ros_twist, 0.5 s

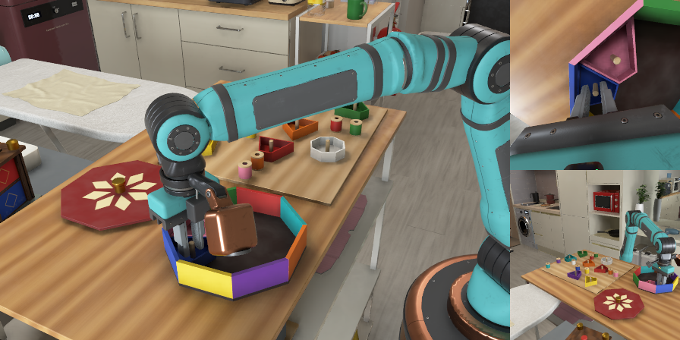R 650 544 35, 0 -1 -100, -43 -90 1, 20. Base. Camera 288 1107 579, 34 -79 -52, -93 -38 -2

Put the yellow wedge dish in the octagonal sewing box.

twist: {linear: {x: 0.001, y: -0.002, z: 0.059}, angular: {x: 0.00, y: 0.00, z: 0.00}}
gripper: {position: 0.020}
cmd_vel: {linear: {x: 0.000, y: 0.000}, angular: {z: 0.000}}
